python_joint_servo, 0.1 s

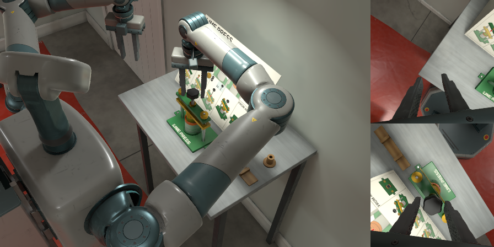R joints 95 -3 -83 85 -86 97 -132, 541 151 197, 0 0 -100, -65 76 0, 54. L joints 103 75 -93 115 96 -97 -102, 492 458 188, 0 0 -100, 61 -79 0, 43. Torso joints 662. Base. Camera -43 -534 1078, 41 51 -76, 77 -63 -1
right.servo_j([1.652, -0.052, -1.452, 1.484, -1.505, 1.689, -2.308])
right.gripper.move(0.054)
left.servo_j([1.789, 1.308, -1.625, 2.000, 1.682, -1.686, -1.784])
left.gripper.move(0.043)
torso.move(0.662)
base.move(0.000, 0.000, 0.000)

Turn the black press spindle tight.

right.servo_j([1.652, -0.053, -1.452, 1.480, -1.504, 1.689, -2.320])
right.gripper.move(0.018)
left.servo_j([1.789, 1.307, -1.625, 1.999, 1.682, -1.686, -1.784])
